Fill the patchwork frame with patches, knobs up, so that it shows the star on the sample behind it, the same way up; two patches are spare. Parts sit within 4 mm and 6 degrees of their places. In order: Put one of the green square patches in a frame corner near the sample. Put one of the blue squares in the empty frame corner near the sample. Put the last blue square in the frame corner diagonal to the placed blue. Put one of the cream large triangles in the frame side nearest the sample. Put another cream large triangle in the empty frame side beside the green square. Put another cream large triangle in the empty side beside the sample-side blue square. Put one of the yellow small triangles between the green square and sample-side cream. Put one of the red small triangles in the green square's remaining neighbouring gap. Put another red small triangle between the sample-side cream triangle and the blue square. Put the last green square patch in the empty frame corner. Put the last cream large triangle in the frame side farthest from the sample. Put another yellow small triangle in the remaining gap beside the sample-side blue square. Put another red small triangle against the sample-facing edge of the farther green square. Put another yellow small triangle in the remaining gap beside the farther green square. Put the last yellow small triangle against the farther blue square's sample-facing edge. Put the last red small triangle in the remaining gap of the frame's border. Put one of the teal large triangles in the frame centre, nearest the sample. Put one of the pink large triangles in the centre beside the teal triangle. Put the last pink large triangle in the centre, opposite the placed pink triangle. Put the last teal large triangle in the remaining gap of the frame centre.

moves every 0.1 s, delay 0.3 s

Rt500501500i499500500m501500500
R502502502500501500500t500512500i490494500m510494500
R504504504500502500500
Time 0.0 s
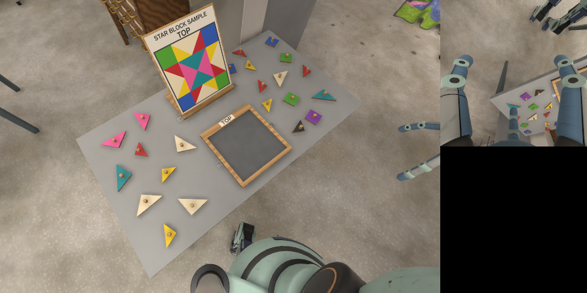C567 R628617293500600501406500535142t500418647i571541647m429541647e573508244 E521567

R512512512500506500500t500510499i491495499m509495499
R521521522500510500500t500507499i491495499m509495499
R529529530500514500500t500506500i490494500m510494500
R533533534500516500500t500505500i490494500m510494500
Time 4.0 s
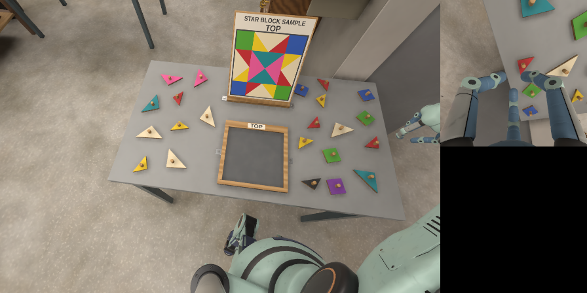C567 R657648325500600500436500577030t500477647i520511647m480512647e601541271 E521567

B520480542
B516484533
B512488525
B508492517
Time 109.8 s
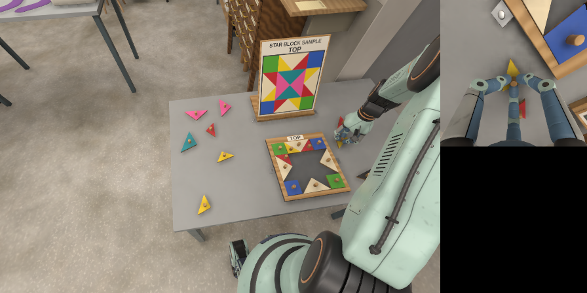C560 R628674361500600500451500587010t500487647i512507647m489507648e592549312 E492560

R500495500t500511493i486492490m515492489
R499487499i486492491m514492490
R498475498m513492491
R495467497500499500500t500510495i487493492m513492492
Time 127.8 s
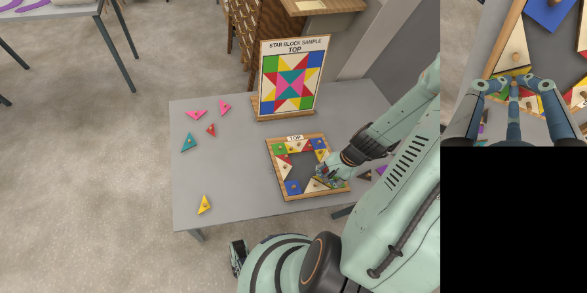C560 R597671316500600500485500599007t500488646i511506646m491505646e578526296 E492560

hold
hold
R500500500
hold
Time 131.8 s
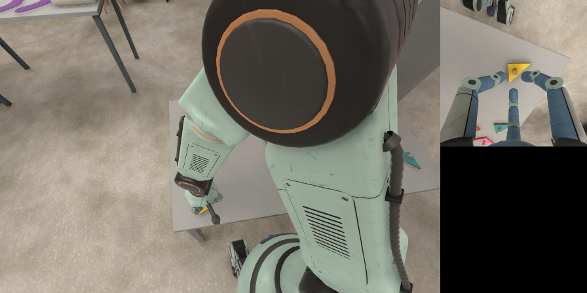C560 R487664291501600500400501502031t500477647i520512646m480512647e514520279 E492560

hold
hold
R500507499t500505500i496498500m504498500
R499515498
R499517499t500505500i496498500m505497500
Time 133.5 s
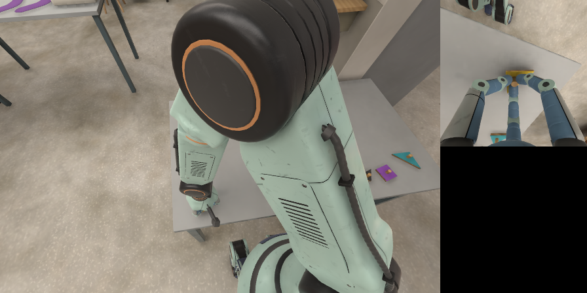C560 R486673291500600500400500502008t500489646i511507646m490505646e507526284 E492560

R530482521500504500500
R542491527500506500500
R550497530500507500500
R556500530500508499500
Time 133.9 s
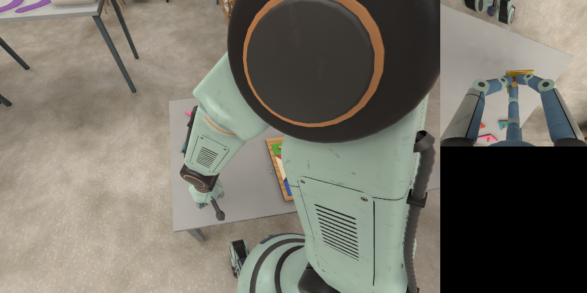C560 R491661295500600500400500504007t500489646i511506646m491505646e518518279 E492560

R557500528500508499500
R558500524500507499500
R560500521500507499500
R562500518500508499500
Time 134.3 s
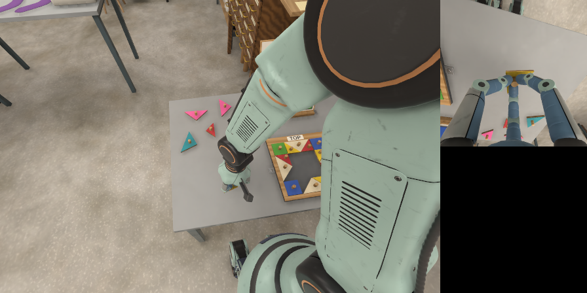C560 R513659307499600500401499515007t500489646i511506646m491505646e531515282 E492560

R562500515500508499500
R563501511501507499500
R562502508501507499500
R555506505500507499500
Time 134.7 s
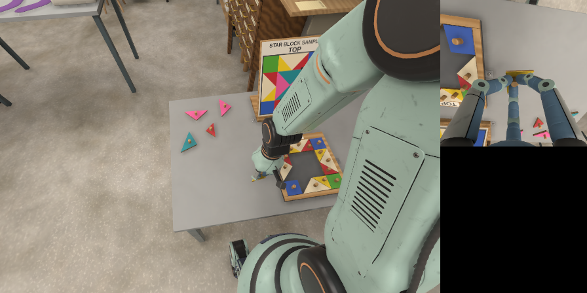C560 R535659315499600499403499524007t500489646i511506646m491505646e543515286 E492560

R545512502500505499500
R528518501500503498500
R512521500
R503517500
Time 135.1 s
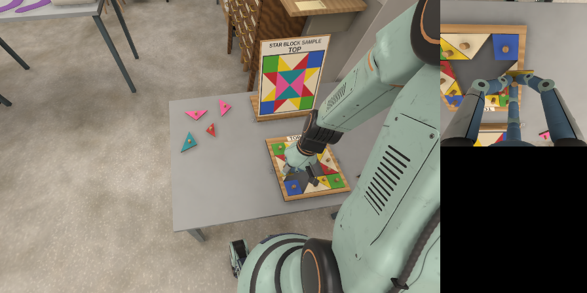C560 R561660319498600500406499535007t500489646i511506646m491505646e556516289 E492560

R501511500
Ri487492492m513493492
hold
R500500500
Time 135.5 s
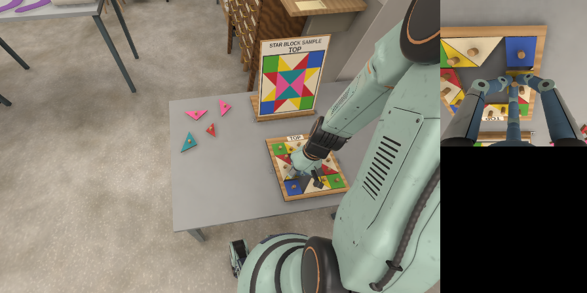C560 R569668319500600500407500537007t500489646i511506646m491505646e561522296 E492560

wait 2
R500501500
R500503501
R500504501
R500505500
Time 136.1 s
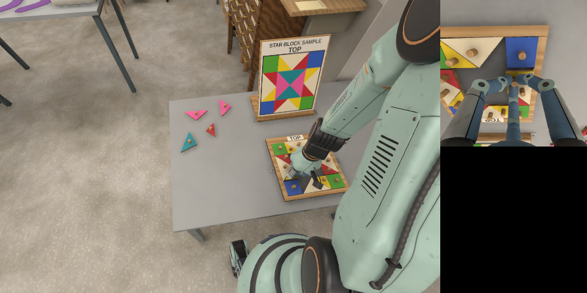C560 R569669319500600500407500537007t500489646i511506646m491505646e561522298 E492560

R499506499
R498505499
R498504500
R498503500
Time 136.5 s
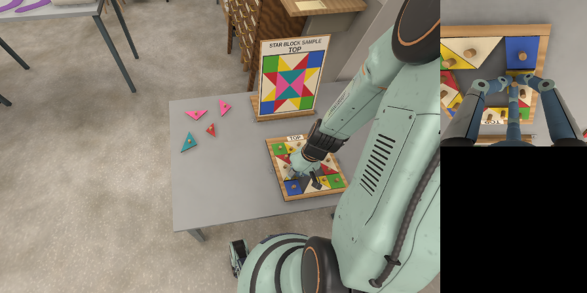C560 R569671320500600500407500537007t500489646i511506646m491505646e561524299 E492560

R499502500
hold
R500501500500501501500
hold
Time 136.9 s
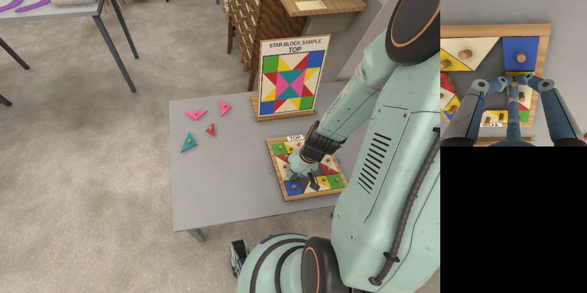C560 R568673319500600500407500537007t500489646i511506646m490505646e561525301 E492560

R499500500500500500500i488492492m513494493
R500500500
hold
hold
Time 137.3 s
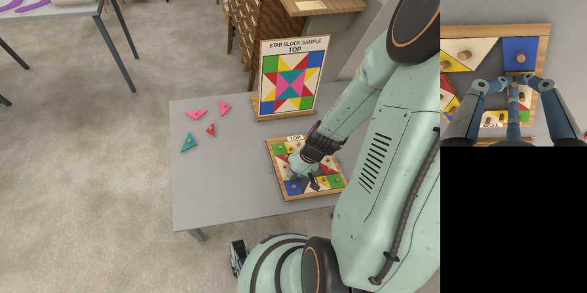C560 R568673319500600500408500538007t500489646i511506646m491505646e561525301 E492560

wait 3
Rt500505498i493496497m507497497
R499501500t500501500i499500500m501500500
Rt500498500i502501500m498501500
R500500500t500496500i504502500m496502500
R500494500t500489500i509505500m490506500
R500487500t500489500i508505500
R499478501t500493500i504503500
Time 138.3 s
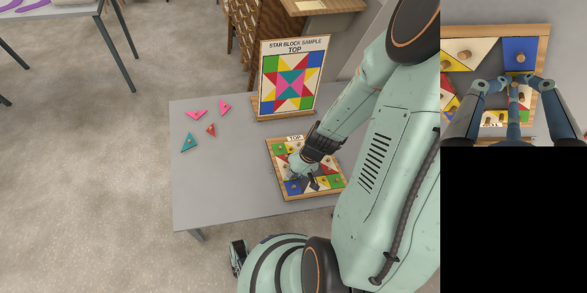C560 R568673319500600500407500538010t500488647i512507646m489506647e561525301 E492560

R495472503
R484475511
R473484520
R462492527
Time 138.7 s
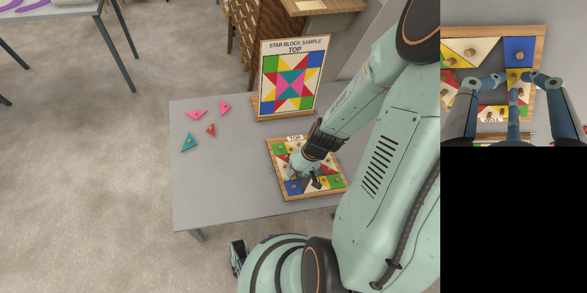C560 R568669319500600500407500538029t500477647i520511646m481511647e560521296 E492560

R455498531
R451500534500499500500i500500501
R451500534
R451500534
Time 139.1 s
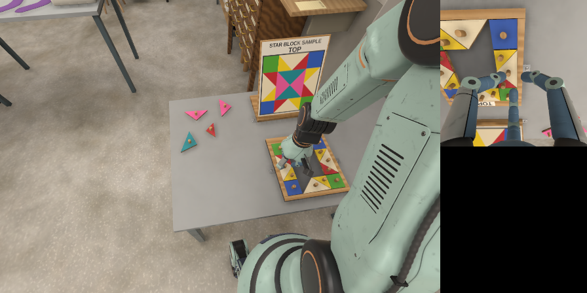C560 R560660326500600500407500538031t500476647i520512646m479512647e553517291 E492560

R451500534
R452501533
R452501533
R451500534
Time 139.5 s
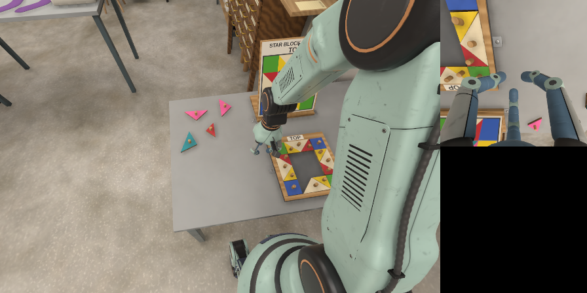C560 R538659340501600500407501537031t500476647i520512647m479512647e543522297 E492560

R451500535
R452500534
R454501532501499500500
R458504529
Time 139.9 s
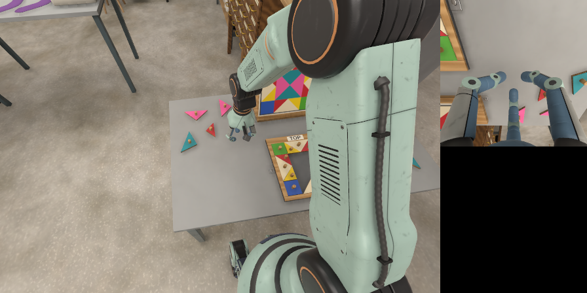C560 R517659354500600500407500537031t500476647i520512647m479512647e533530304 E492560

R466508523
R479513515
R492516507
R498513502
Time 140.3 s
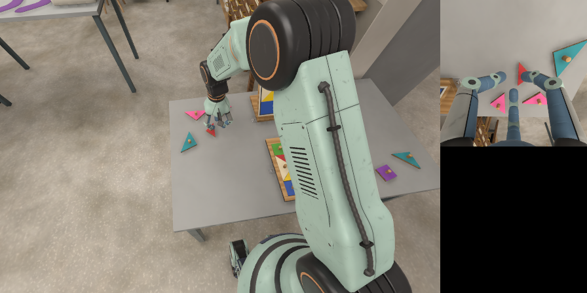C560 R496659368501600500407501536031t500476647i520512647m479512647e523540310 E492560

R499507500
R500503500
hold
hold
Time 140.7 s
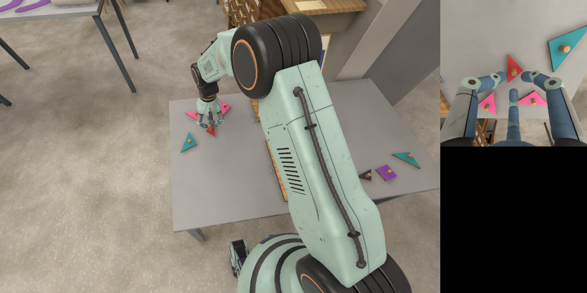C560 R489666373500600500407500536031t500476647i520512647m479512647e519547314 E492560

hold
R500507499t500505500i495497500m505497500
R500515499
R500517500t500505500i495497500m505497500
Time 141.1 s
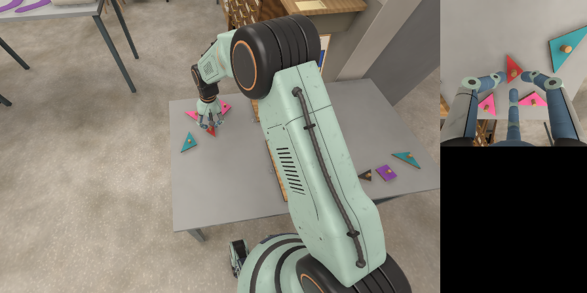C560 R489666373500600500407500536031t500476647i520512647m479512647e519548314 E492560

R500514500t500505500i495497500m505497500
R500510500t500505500i495497500m505497500
R500505500t500505500i494497499m505497499
Rt500505500i494497499m505497499
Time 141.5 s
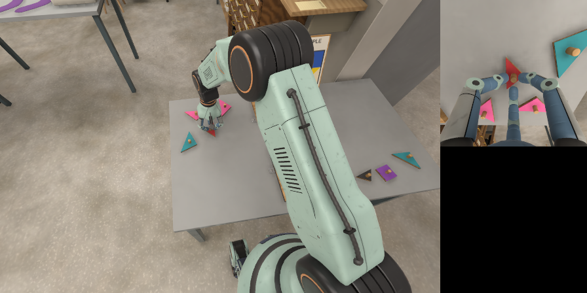C560 R489671373500600500407500536021t500481647i516509647m484509647e519551316 E492560

R500500500t500505500i497498500m505497500
Rt500503498i495497497m505497497
R500500500t500507495i490493493m510494493
R500495500t500510493i485491490m514492490
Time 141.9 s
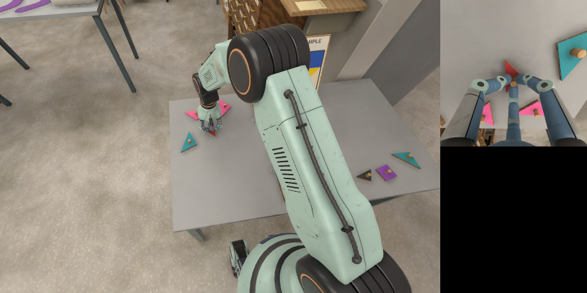C560 R489674373500600500407500536010t500487647i510506647m489507647e518552316 E492560

R500486500i486492491m513493492
R501474499t500510495i487493492
R505468496500501500500
R516472489500504500500
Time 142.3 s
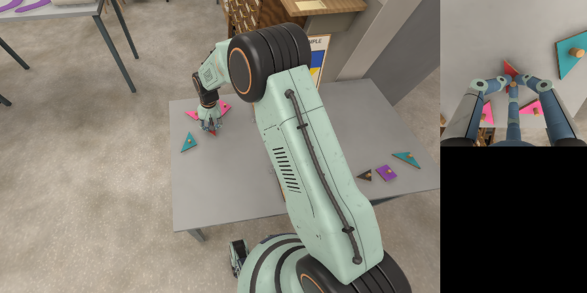C560 R489672373500600500407500536007t500488646i509505646m490506646e518552316 E492560

R528481481499507500500
R539491473499510500500
R545497469500511500500
R547500467500511500500
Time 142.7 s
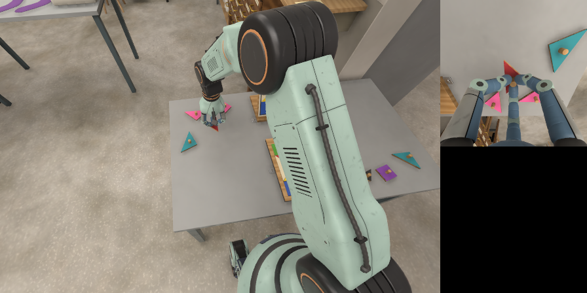C560 R493661370500600501408500540007t500488646i509505646m490506646e522543311 E492560

R548500466499512500500
R548500467499512500500
R548500467500512500500
R549500466500512499500
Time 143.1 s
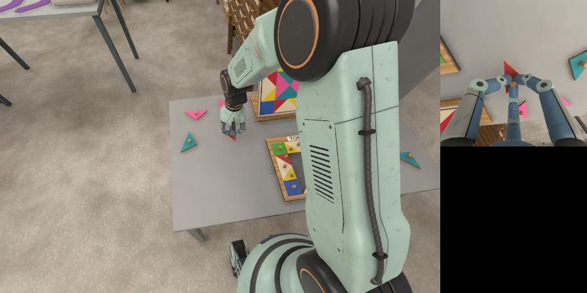C560 R513659357499600501416499554007t500488646i509505646m490506646e531531305 E492560

R548500466499512499500
R547500467499512500500
R548500467499512500500
R548500467499512499500
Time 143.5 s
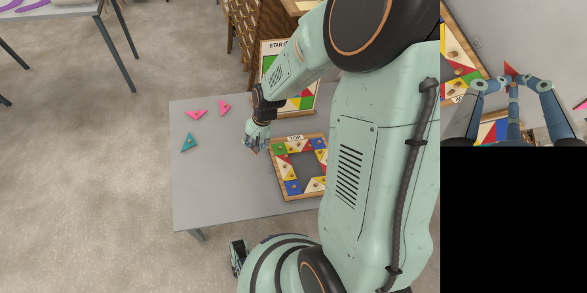C560 R531659344499600501426499567007t500488646i509505646m490506646e541523298 E492560

R547500468499511499500
R547500467500511499500
R547501468500511499500
R541506472499510499500
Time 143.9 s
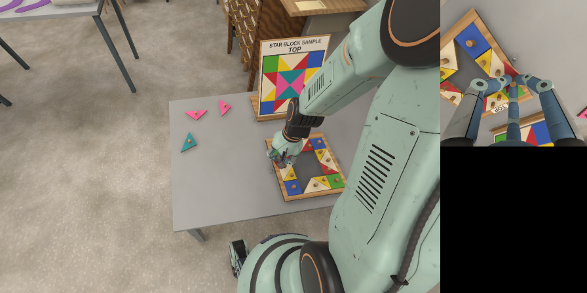C560 R555659328499600500441499581007t500488646i509505646m490506646e551518292 E492560

R533511478499509500500
R520518487
R510522494500502499500
R503517498
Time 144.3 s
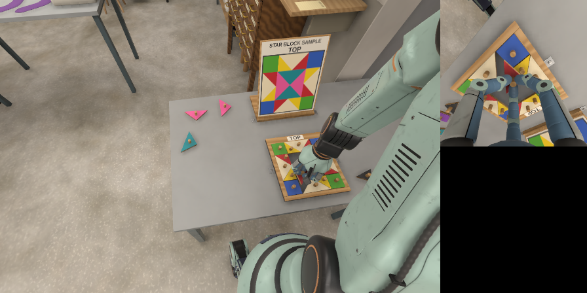C560 R574661315499600500454499589007t500488646i509505646m490506646e561516288 E492560

R501510499
R500505499
hold
hold
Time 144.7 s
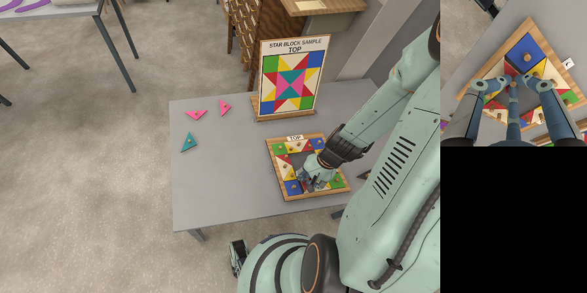C560 R578668313500600500457500590007t500488646i509505646m490506646e567521294 E492560

hold
R499500501500501500500i486493492m512492493
R499502501500503500500
R500504501
R500505501
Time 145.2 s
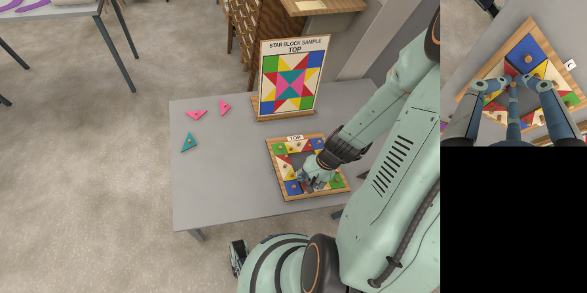C560 R578669313500600500457500591007t500488646i509505646m490506646e567522296 E492560

R500505500
R499505498
R499504497
R500503498500501500500
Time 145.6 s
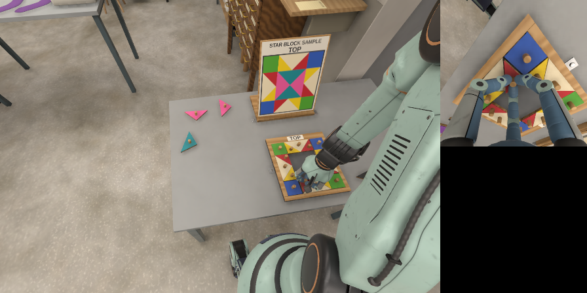C560 R578671313500600500460500592007t500488646i509505646m490505646e567523297 E492560

R501502499
hold
hold
R500501500t500507497i490495495m509495495
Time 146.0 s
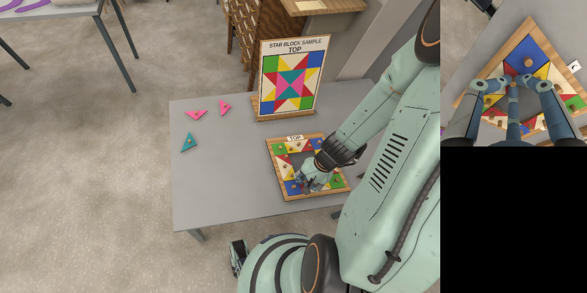C560 R578672312500600500460500592007t500488646i509505646m490505646e568524299 E492560

Rt500503499i497498498m503498498
Rt500499500i501500500m499500500
R500500501t500497500i503502500m497501500
R500495501t500495500i504502500m496502500
